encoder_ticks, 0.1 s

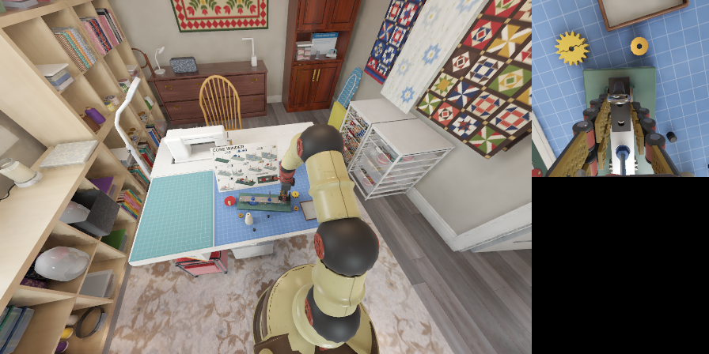R joints 10 25 38 85 -1 32 100, 591 -100 91, 0 -1 -100, -94 33 0, 25. Torso joints 255. Camera 53 169 988, 61 -18 -77, -28 -96 0
2162,2327,2484,3018,2042,2408,3183,25,255

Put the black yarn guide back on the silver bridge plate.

2163,2332,2486,3016,2042,2402,3183,16,255
